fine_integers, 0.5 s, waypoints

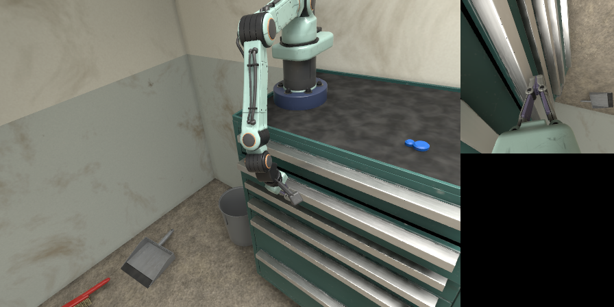R 149 -282 826, 0 50 -87, 0 -87 -50, 0. Camera 508 -749 1375, -64 53 -55, 70 70 -15
14940,-28201,82623,-26208,20,12,0

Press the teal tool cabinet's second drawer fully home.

14948,-25880,82637,-26192,6,-11,0
